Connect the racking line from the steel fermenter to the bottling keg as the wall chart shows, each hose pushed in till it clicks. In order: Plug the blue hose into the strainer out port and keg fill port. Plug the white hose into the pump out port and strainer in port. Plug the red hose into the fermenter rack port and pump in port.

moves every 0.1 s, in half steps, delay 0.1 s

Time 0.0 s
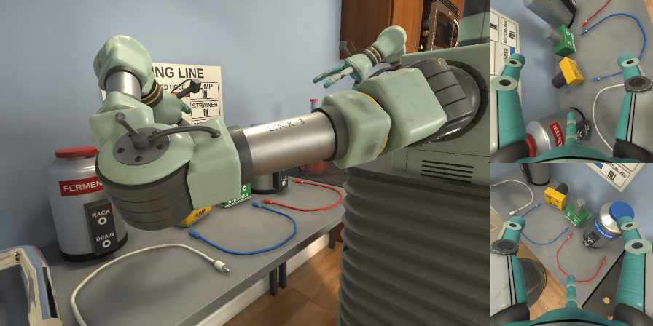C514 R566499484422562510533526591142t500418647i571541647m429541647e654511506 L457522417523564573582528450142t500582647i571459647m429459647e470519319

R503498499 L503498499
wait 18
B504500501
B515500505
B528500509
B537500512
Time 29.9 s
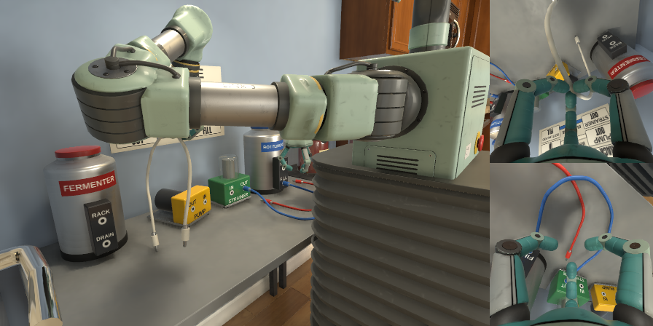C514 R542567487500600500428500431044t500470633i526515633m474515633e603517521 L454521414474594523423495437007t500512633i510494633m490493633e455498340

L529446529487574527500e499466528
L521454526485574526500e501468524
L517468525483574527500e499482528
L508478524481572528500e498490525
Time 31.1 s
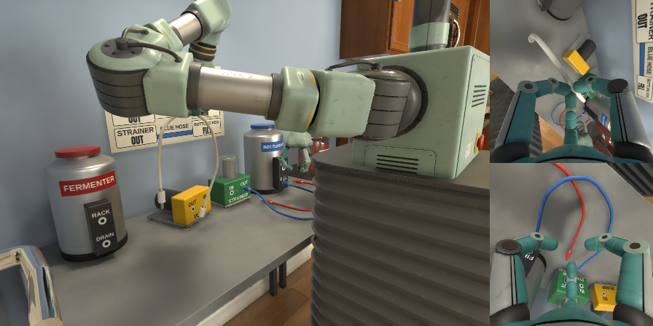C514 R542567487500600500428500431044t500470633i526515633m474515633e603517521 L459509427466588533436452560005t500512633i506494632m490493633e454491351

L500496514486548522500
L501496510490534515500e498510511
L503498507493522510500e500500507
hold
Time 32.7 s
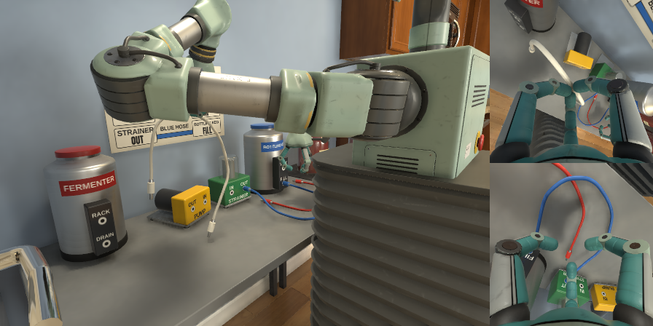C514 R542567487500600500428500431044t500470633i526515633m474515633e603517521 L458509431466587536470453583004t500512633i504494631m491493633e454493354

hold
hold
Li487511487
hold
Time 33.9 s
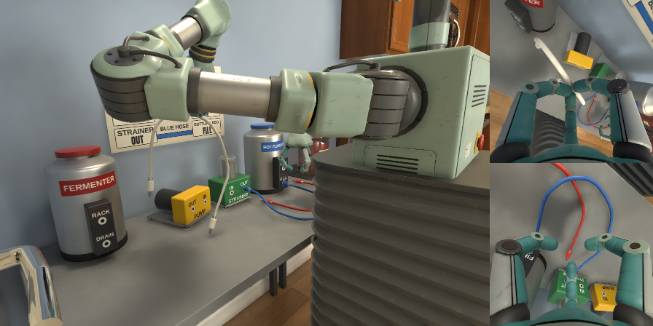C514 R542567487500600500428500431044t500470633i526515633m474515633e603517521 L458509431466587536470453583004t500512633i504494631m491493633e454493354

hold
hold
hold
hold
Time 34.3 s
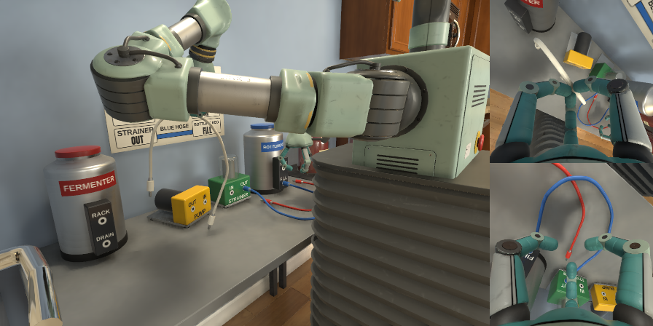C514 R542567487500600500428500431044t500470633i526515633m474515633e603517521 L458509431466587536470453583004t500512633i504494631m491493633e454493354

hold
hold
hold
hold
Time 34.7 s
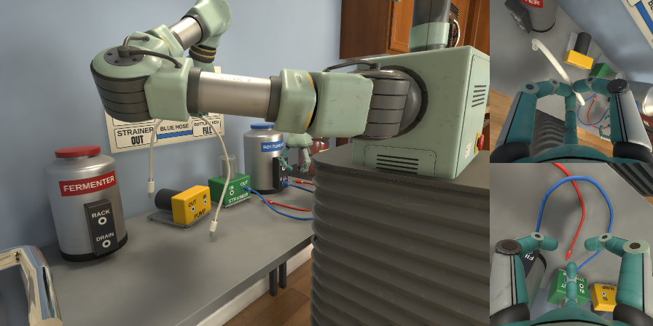C514 R542567487500600500428500431044t500470633i526515633m474515633e603517521 L458509431466587536470453583004t500512633i504494631m491493633e454493354

hold
hold
hold
hold
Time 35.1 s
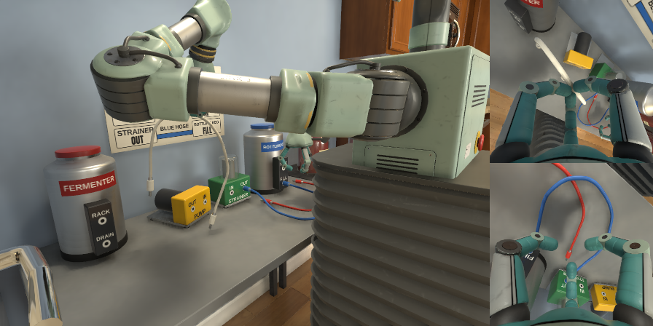C514 R542567487500600500428500431044t500470633i526515633m474515633e603517521 L458509431466587536470453583004t500512633i504494631m491493633e454493354

hold
hold
hold
hold
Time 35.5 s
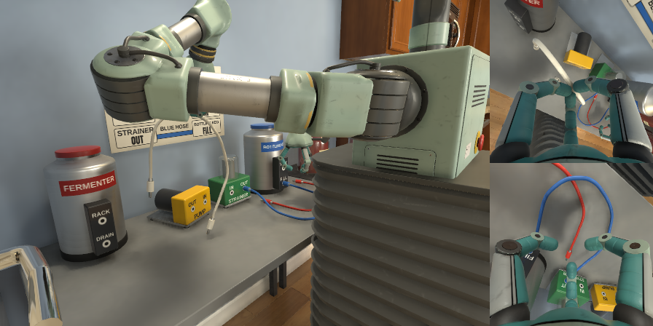C514 R542567487500600500428500431044t500470633i526515633m474515633e603517521 L458509431466587536470453583004t500512633i504494631m491493633e454493354

hold
hold
hold
hold
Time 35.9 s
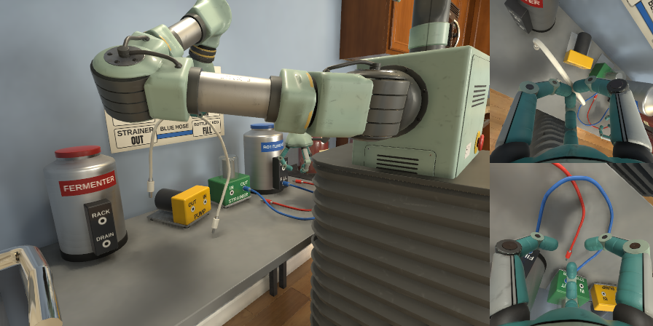C514 R542567487500600500428500431044t500470633i526515633m474515633e603517521 L458509431466587536470453583004t500512633i504494631m491493633e454493354

hold
hold
L505502508
L506506516
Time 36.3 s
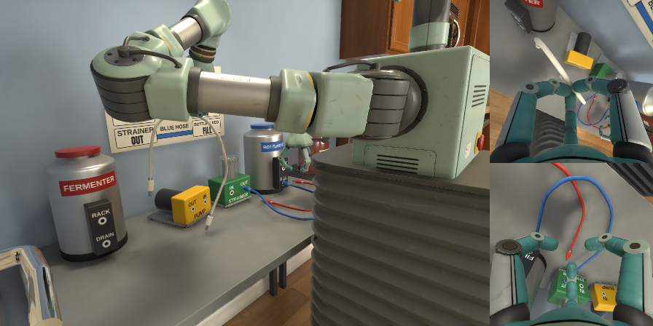C514 R542567487500600500428500431044t500470633i526515633m474515633e603517521 L458509431466587536470453583004t500512633i504494631m491493633e454493354

L510516533500498500500
L512522548500496500500
L516534563501496498500
L519542570501496498500
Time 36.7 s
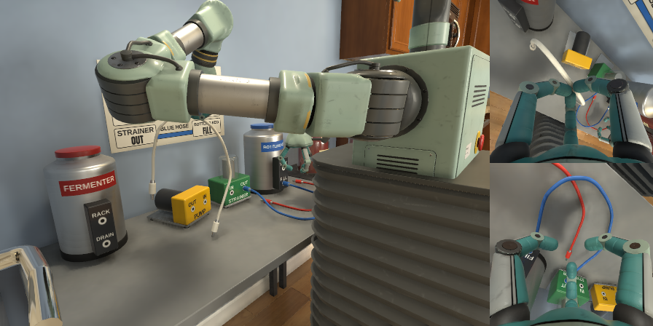C514 R542567486500600500428500431044t500470633i526515633m474515633e603517521 L459512435465587536469453583004t500512633i504494631m491493633e454494359

L520554561502496497500
L519562544501496496500
L520572513498496496500
L519578486496498495500
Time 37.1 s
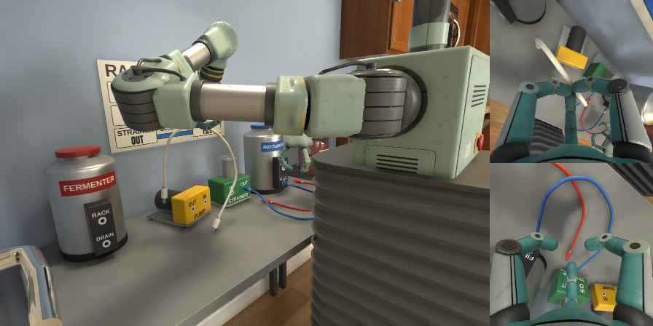C514 R542567487500600500428500431044t500470633i526515633m474515633e603517521 L462521446466587535466454582004t500512633i504494631m491493633e454500369

L521582461494500494500e497562472
L522584445493500493500e497566457
L525584433489502491500
L528580428488502490500
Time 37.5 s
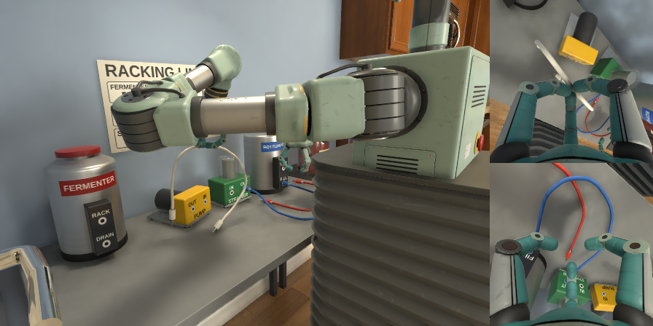C514 R542567487500600500428500431044t500470633i526515633m474515633e603517521 L465535442469589532464458583004t500512633i504494631m491493633e453509365

L536574423486504488500
L541570422486504488500
L543570420484504487500
L543572423484504487500
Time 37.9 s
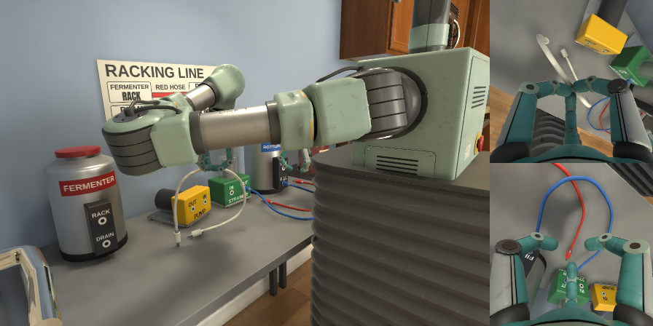C514 R542567487500600500428500431044t500470633i526515633m474515633e603517521 L470549429475593526463466586004t500512633i504494631m491494633e454515355

L540578428483504486500
L538582431483504486500
L533586438484502485500
L532590444484502485500
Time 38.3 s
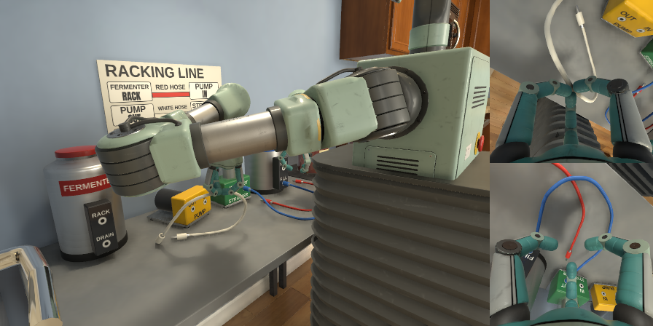C514 R542567487500600500428500431044t500470633i526515633m474515633e603517521 L477562416483597518463477590004t500512633i504494631m491494633e455521346

L529596452484500485500e521562464
L525600459485500486500
L522602467487500487500
L517598473488500490500m518511485
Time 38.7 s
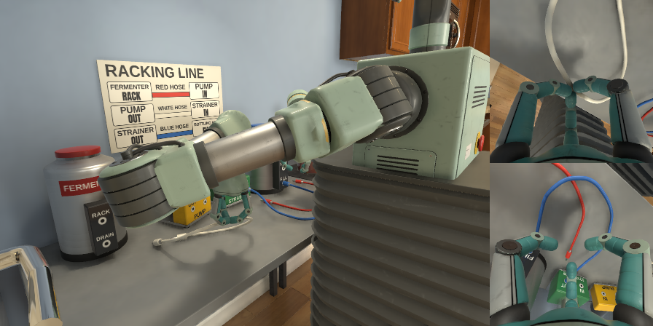C514 R542567487500600500428500431044t500470633i526515633m474515633e603517521 L482579407492599508462489592004t500512633i504494631m491494633e459531339

L515588481489500491500
L512574486491500492500t500485489
L508556491494500494500m518511484
L506536494
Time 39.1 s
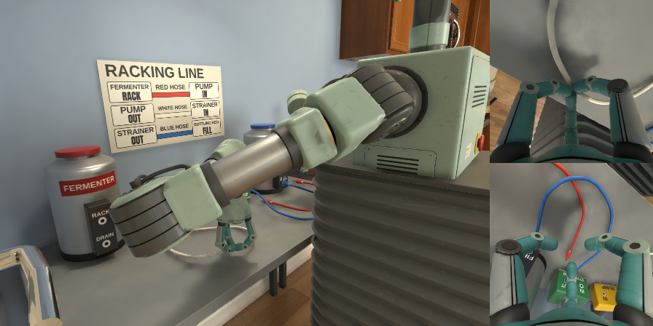C514 R542567487500600500428500431044t500470633i526515633m474515633e603517521 L484595403498600502461498592003t500512633i504494631m491494633e463539336

L504518498498500499500
L503506499
hold
hold
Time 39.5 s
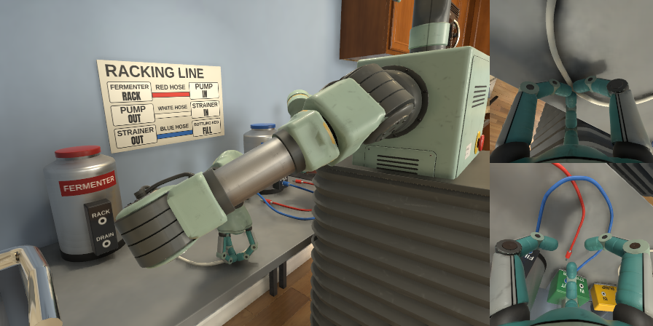C514 R542567487500600500428500431044t500470633i526515633m474515633e603517521 L485600403500600500461500592003t500512633i504494631m491494633e464542336

hold
L502496497500506500500
L501496491500514500500
L499496480500526500500
L497496472500536500500
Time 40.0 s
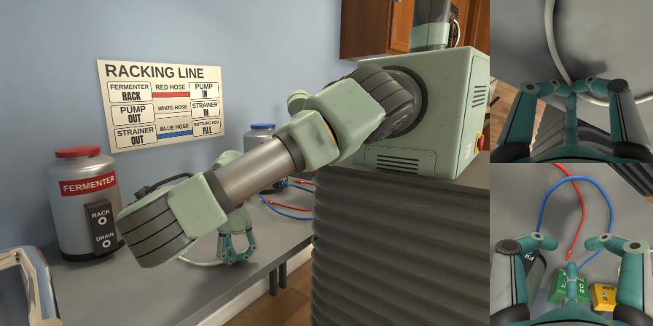C514 R542567487500600500428500431044t500470633i526515633m474515633e603517521 L485600402500600500464500593003t500512633i504494631m491494633e464542335

L493496467500544500500
L491496466500548500500
L486496467500550500500
L482498469500552500500
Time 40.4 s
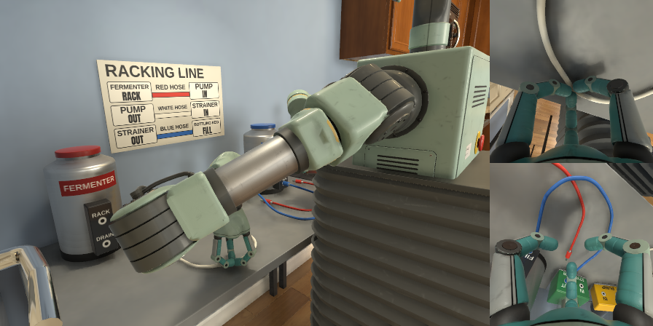C514 R542567486500600500428500431044t500470633i526515633m474515633e603517521 L484600397500600500486500599003t500512633i503493631m491495633e465540330

L481498471500550500500
L481498474500546500500t500484489
L487498480500538500500e508496477
L491498485500528500500
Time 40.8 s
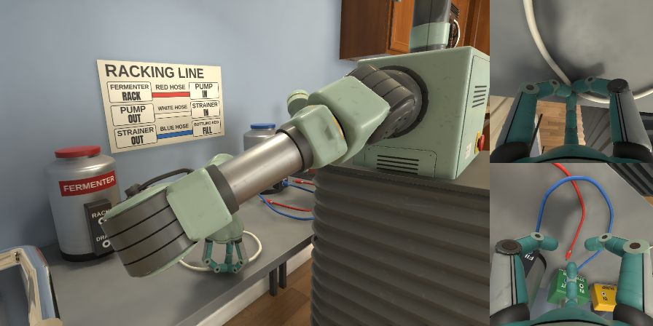C514 R542567487500600500428500431044t500470633i526515633m474515633e603517521 L480600392500600500516500599003t500512634i503493631m492494633e466537324

Li488512486
L498498496
hold
hold
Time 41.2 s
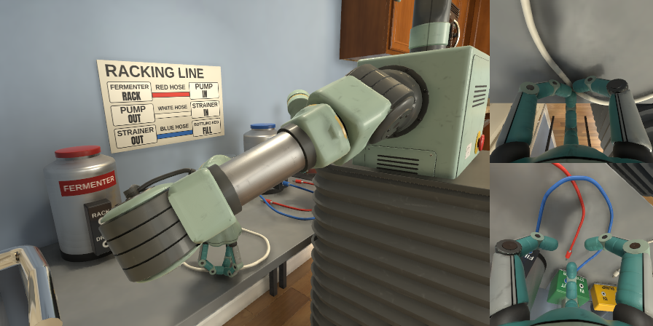C514 R542567486500600500428500431044t500470633i526515633m474515633e603517521 L479600390500600500528500596003t500511634i503493631m492494633e467537321

hold
Li487511487m517511485
Lt500492492i495506492m510507490
Lt500506498i510497499m495498498
Lt500517499i520492501m484492500
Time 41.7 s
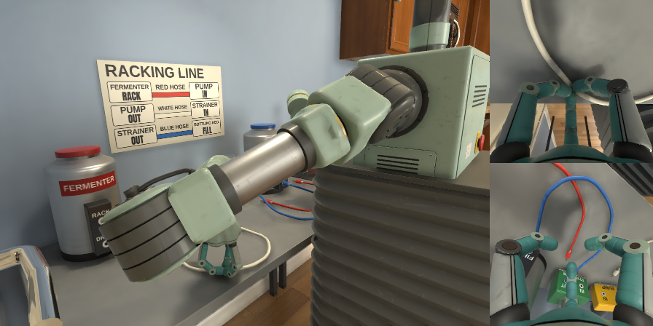C514 R542567486500600500428500431044t500470633i526515633m474515633e603517521 L479600390500600500528500596004t500512633i503493631m491494632e467537321

Lt500519501i523490503m482490501
Li518493503
Lt500506501i509497501
Lt500501500i503500500m498499500
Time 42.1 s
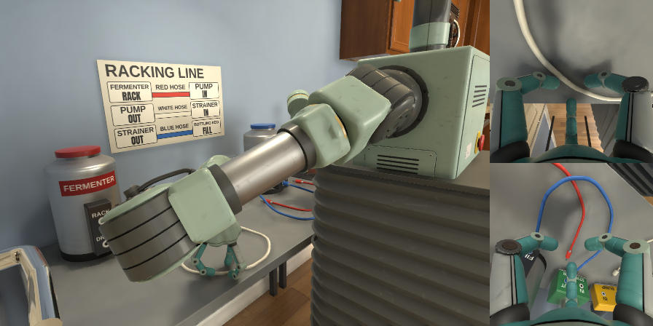C514 R542567486500600500428500431044t500470633i526515633m474515633e603517521 L479600390500600500528500596043t500530634i525485633m475486633e467537321

hold
Lt500499499
L503496499
L503492499
L503484499
L503470499
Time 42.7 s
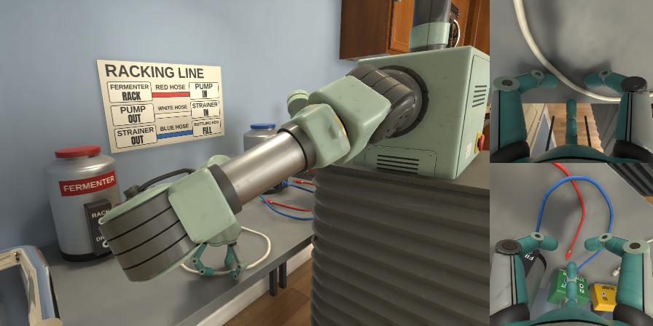C514 R542567486500600500428500431044t500470633i526515633m474515633e603517521 L479600391500600500528500596044t500530633i526485633m474485633e467537321

L500458500500494500500
L498450503500484500500
R501498498 L494450506500470500500
R493504493500498500500 L486460510499454502500
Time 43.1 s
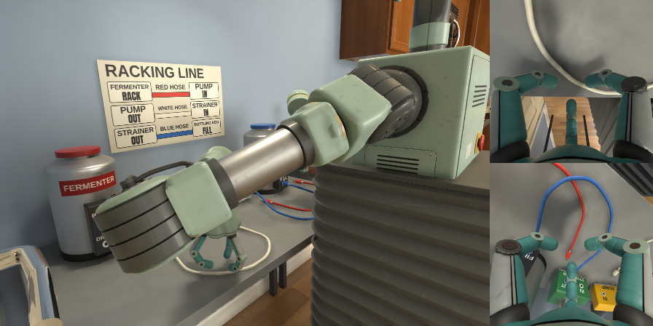C514 R542567486500600500428500431044t500470633i526515633m474515633e603517521 L479594391500600500525500597044t500530633i526485633m474485633e466533322

R481510485500494500500 L481472514499438502500
R460520469500488500500 L474486519500426500500
R440528456502484501500 L469492522500420500500
R420536440502482501500 L465496525500418500500
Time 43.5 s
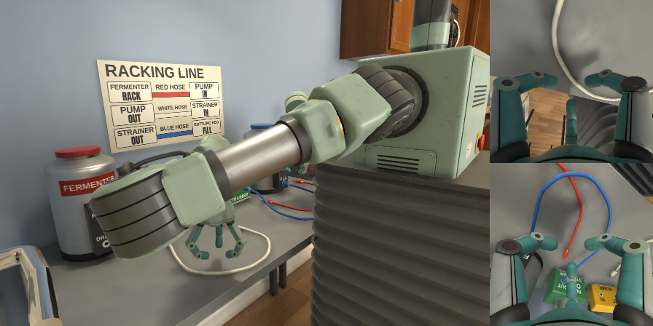C514 R539568484501600500430500429044t500470633i526515633m474515633e599518520 L475589393500600500492500600044t500530633i526485633m474485633e464531324

R404538430501482503500 L460498529502418501500
R397538423499482502500 L456498531502418501500
R394536421499482502500 L455498533502418501500
R394534421500480500500 L452496533499416502500
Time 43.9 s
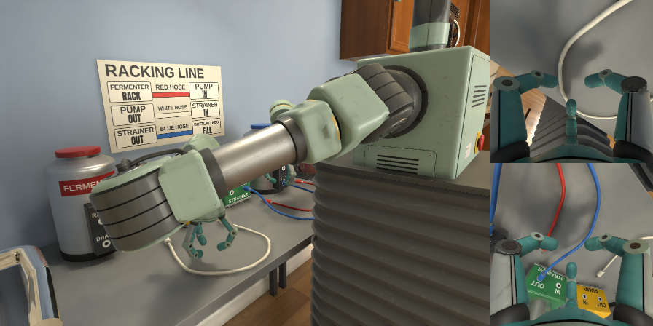C514 R524575474500600500438500422044t500470633i526515633m474515633e582522512 L468589398500600500447500585044t500530633i526485633m474485633e462530327

R394532421500480500500 L451496535499416502500
R393530423501480503500 L450496537499416502500
R396532422501480503500 L451498535500418500500
R406534432501480503500 L453496536502418501500
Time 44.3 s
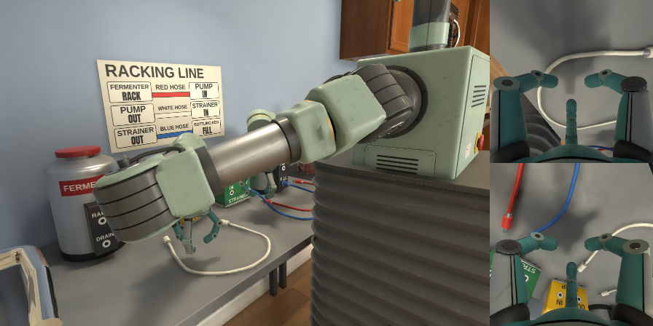C514 R505581460501600500447500415044t500470633i526515633m474515633e563525499 L460589403500600500413500549044t500530633i526485633m474485633e460530333

R421534441501482503500 L454496534502418501500
R445530459501486503500 L455496533501416503500
R467522474 L459496530499416502500
R483514486499496502500 L461496530499416502500
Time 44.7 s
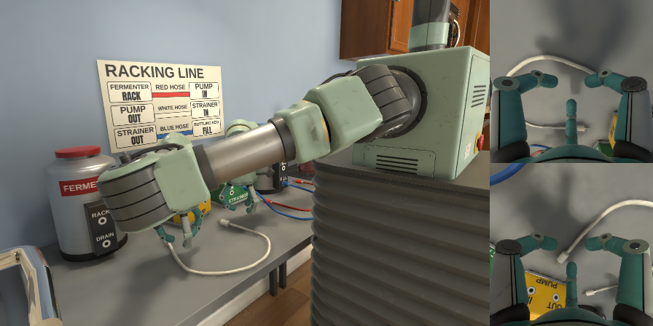C514 R490587450501600500457500410044t500470633i526515633m474515633e551526485 L451589409500600500400500502044t500530633i526485633m474485633e458530339

R493506493 L466498526500418500500
R498500496500498500500 L470498521502426501500
R501498498 L477498516502434501500
L483498511501452503500
